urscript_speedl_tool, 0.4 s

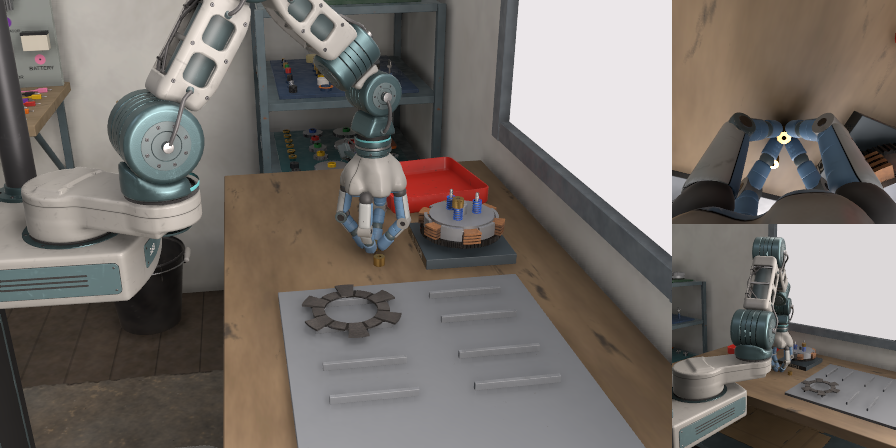R 54 562 1188, 0 100 0, 96 0 -28, 13, tips 0 -16 156, 16 0 156, 0 16 156, -16 0 156. Base. Camera 582, -1 41 91, 100 2 0

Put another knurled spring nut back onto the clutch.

speedl(in_tool([0.002, 0.002, -0.092, 0.00, 0.00, -0.08]), a=5)
rq_move(255)
set_thumb([0.000, 0.000, 0.000])
set_index([0.000, 0.000, 0.000])
set_middle([0.000, 0.000, 0.000])
set_ring([0.000, 0.000, 0.000])
set_base([0.000, 0.000, 0.000])
